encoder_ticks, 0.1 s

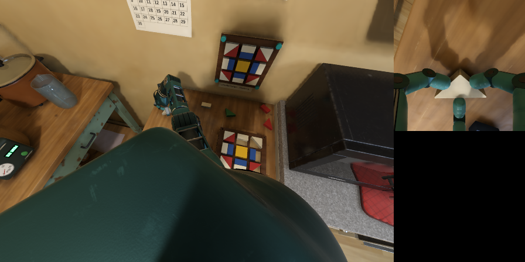R joints -70 52 37 36 -72 111, 221 569 11, 0 0 -100, 67 -74 1, 31, tips 0 -23 136, 21 12 136, -21 12 136. Torso joints 692. Base. Head 54 62. Camera 68 52 707, 27 37 -89, 81 -59 0
1251,2635,2475,2463,1229,3317,31,0,-23,136,21,12,136,-21,12,136,692,0,0,2048,2659,2758

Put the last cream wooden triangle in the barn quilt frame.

1251,2636,2473,2463,1230,3316,16,0,-21,136,17,10,135,-18,11,136,692,0,0,2048,2658,2758
